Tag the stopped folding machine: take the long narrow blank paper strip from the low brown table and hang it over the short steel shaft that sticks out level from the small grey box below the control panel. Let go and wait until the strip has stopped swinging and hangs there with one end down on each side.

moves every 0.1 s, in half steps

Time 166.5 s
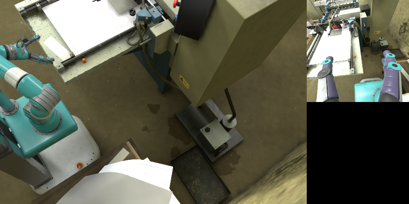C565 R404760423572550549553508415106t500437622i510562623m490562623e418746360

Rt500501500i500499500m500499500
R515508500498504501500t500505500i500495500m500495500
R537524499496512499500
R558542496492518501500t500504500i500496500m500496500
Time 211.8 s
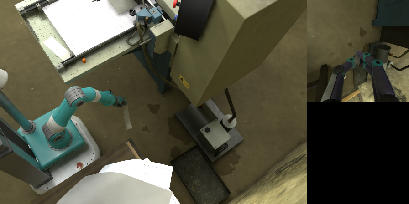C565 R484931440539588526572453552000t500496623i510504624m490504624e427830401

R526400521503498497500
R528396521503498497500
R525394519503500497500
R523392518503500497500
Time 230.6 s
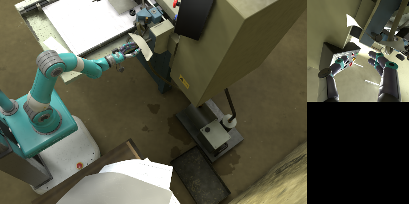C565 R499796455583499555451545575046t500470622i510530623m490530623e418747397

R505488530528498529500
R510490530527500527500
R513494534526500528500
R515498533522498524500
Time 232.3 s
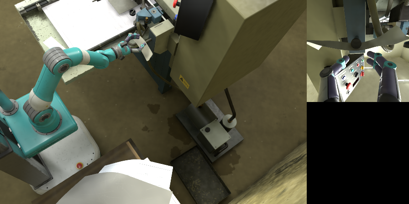C565 R505802468581508558442500582037t500474622i510526623m490526623e423752404

R502532499t500506498i500496499m500496499
R500532500t500502500i500499500m500499500
R500530500t500499500i500499500m500499500
R500528500t500498501
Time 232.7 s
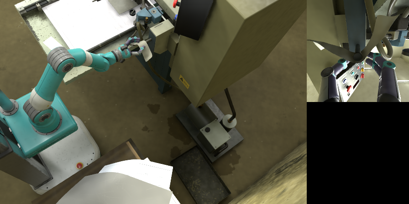C565 R505809468581508558442500582033t500477622i510524623m490524623e426755407

R500522500
R500518500
hold
hold
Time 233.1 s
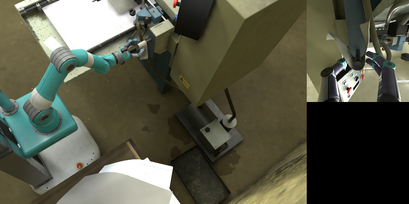C565 R505812468581508558442500582034t500475622i510524623m490524623e427756408

R499492498
R499484498
R500474500
R500468500t500505500i500496500m500496500
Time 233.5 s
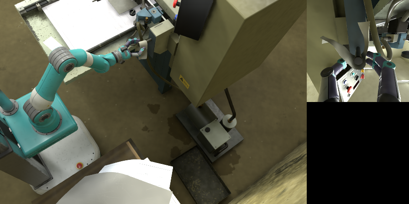C565 R505809467581508558442500582034t500475622i510524623m490524623e426755407

R500464500i500490500m500490500
R500466500t500506500
R500472500t500506500i500495500m500495500
R500480500t500505500i500496500m500497500
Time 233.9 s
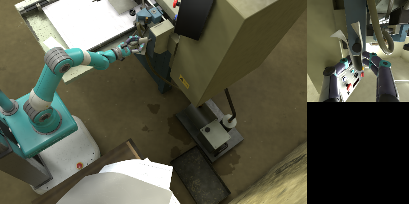C565 R505803467581509558442500582020t500481622i510516623m490515623e423752404

Rt500504499m500498500
Rt500507498i500494499m500494499
Rt500509497i500492498m500492498
Rt500508497
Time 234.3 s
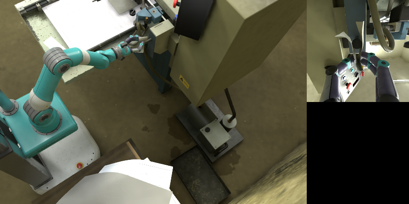C565 R505801467581508558442500582008t500489621i510511622m490511622e422751404

Rt500506498i500494498m500494498
Rt500504499m500496499
Ri500497499
Rt500503499m500497499
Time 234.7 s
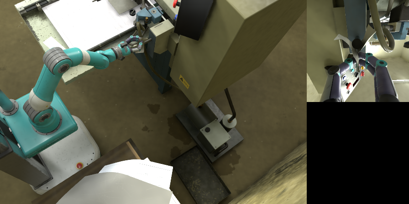C565 R505802467581508558442500582000t500493620i510507621m490507621e422751404

Rt500503499i500497499
hold
R503500501503500495500i500496499
R505500503507500489500m500497499
R506500505510500484500t500501500i500499500m500500501
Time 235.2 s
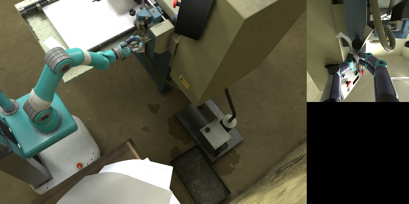C565 R505801468582503558442500582000t500493620i510507622m490506621e423752405

R506502505511500482500t500487503i500512502m500513503
R506502505510500484500t500473503i500527502m500527502
R505502503507500489500t500469502i500530501m500530501
R503502501i500523500
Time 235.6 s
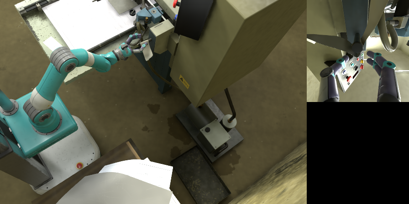C565 R506801468581492558442500582048t500468623i510530624m490530624e427756408

R500502500
R500506500
R500510500
R500514500
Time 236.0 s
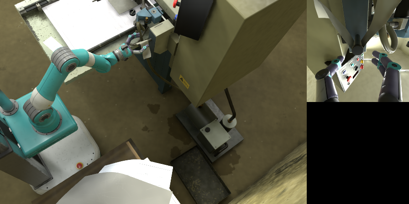C565 R506803469581492558442501582062t500461622i510538623m490538623e428757408

R500516500m500501500
R500518500
R500520500
R500518500
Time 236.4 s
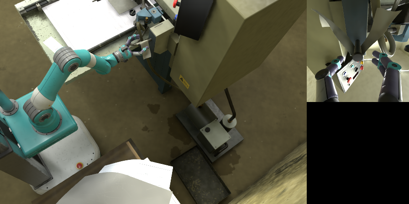C565 R506807469581492558442500582063t500461622i510538623m490538623e430759410

R500516500
R500512500
R500510500
R500506500
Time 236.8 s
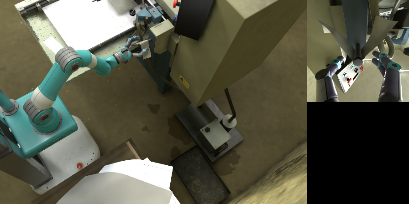C565 R506809469581492558442501582063t500461622i510538623m490538623e431760411

hold
hold
hold
R499496498
R497486497499500503500
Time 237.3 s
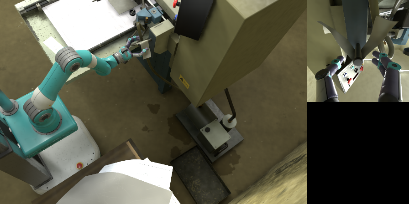C565 R506809468581492558442500582063t500461622i510538623m490538623e431760411

R493476492495500506500
R486468488494500508500
R478464478493500511500
R467462470490500514500
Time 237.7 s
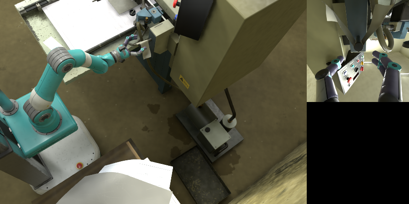C565 R503802465582499558442500582063t500461622i510538623m490538623e425754406

R460462460488500516500
R451464453489500518500
R448470447489500518500
R448476447488500516500
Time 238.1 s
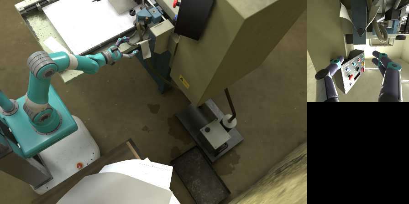C565 R492796455581514557442500581063t500461622i510538623m490538623e411744394

R454480454488500514500
R460484460492500513500
R467490469493500511500
R475492474494500508500
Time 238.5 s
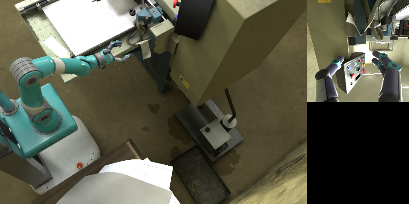C565 R484793447579524556442500581063t500461622i510538623m490538623e399740383

R484494484
R493498492499500503500
hold
hold
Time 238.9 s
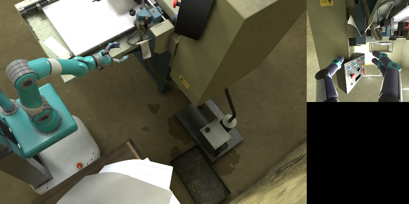C565 R483793446579526556442500581063t500461622i510538623m490538623e396740381

hold
hold
hold
hold
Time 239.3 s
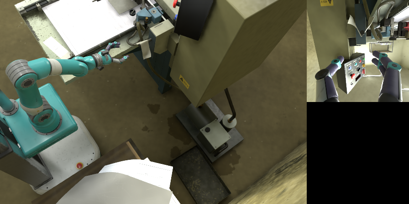C565 R483793446579526556442500581063t500461622i510538623m490538623e396740381

hold
hold
hold
hold
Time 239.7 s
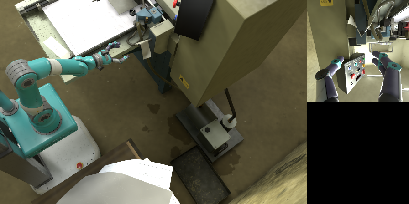C565 R483793446579526556442500581063t500461622i510538623m490538623e396740381

hold
hold
hold
hold
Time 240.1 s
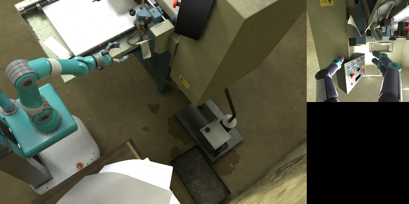C565 R483793446579526556442500581063t500461622i510538623m490538623e396740381

hold
hold
hold
hold
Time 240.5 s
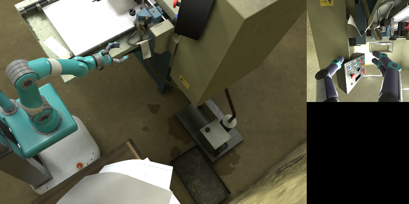C565 R483793446579526556442500581063t500461622i510538623m490538623e396740381

hold
hold
hold
hold
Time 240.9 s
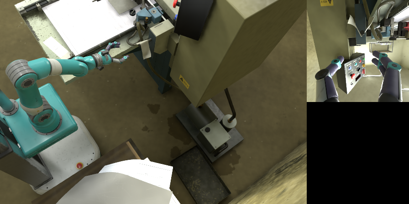C565 R483793446579526556442500581063t500461622i510538623m490538623e396740381

hold
hold
hold
hold
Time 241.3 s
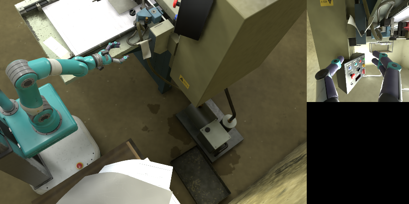C565 R483793446579526556442500581063t500461622i510538623m490538623e396740381

hold
hold
hold
hold
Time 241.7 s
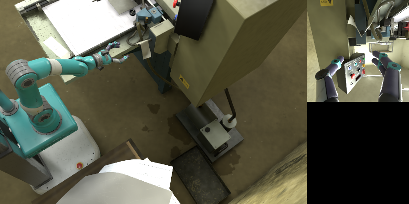C565 R483793446579526556442500581063t500461622i510538623m490538623e396740381

done
